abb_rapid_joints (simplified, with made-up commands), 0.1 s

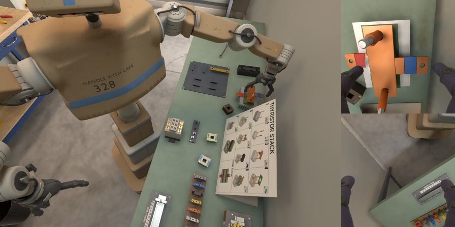R joints -31 140 24 127 -50 22 69, 314 -352 290, 0 0 -100, 0 100 0, 126, tips 0 -74 146, 0 74 147. L joints 73 54 -116 21 -63 32 -74, 327 666 89, 0 -1 -100, 78 62 -1, 106, tips 0 62 146, 0 -61 147. Torso joints 667. Base. Camera 567 -106 918, -43 29 -86, 57 82 -1
T_ROB_R: MoveAbsJ [-31.1,139.8,23.6,126.6,-50.1,21.8,68.9], v10, fine, tool0;
T_ROB_R: g_MoveTo 126.1;
T_ROB_R: Set_thumb [0.0,-74.4,146.1];
T_ROB_R: Set_index [0.0,73.6,146.7];
T_ROB_L: MoveAbsJ [73.4,53.6,-116.2,21.2,-63.2,32.0,-74.0], v10, fine, tool0;
T_ROB_L: g_MoveTo 106.2;
T_ROB_L: Set_thumb [0.0,61.6,146.2];
T_ROB_L: Set_index [0.0,-61.2,146.5];
Set_torso [667.1];
Set_base [0.0,0.0,0.0];

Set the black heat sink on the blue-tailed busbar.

T_ROB_L: MoveAbsJ [78.3,57.9,-110.5,26.9,-69.4,23.9,-77.2], v300, fine, tool0;
T_ROB_L: g_MoveTo 85.1;
T_ROB_L: Set_thumb [0.0,50.6,146.2];
T_ROB_L: Set_index [0.0,-49.2,146.5];
Set_base [0.1,-0.2,0.0];
